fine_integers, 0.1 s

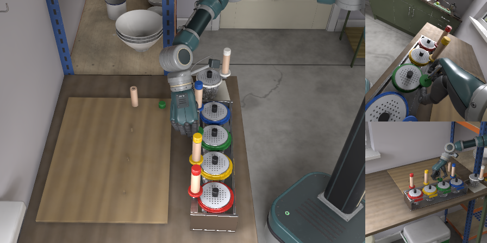R 561 -242 104, -20 17 -97, 67 75 0, 28, tips 16 17 107, 16 77 108, 6 43 72, -10 41 62, -21 39 57. Base. Camera 1140 371 1047, -44 -52 -73, -77 64 1
56095,-24156,10425,-10313,-27004,-1325,2807,1589,1686,10668,1600,7657,10801,621,4328,7172,-971,4122,6232,-2145,3876,5696,0,0,0

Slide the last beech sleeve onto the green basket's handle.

56074,-24146,11637,-10312,-27002,-1322,2837,1577,1674,10666,1580,7683,10800,621,4339,7339,-975,4131,6353,-2145,3876,5896,1,-5,1
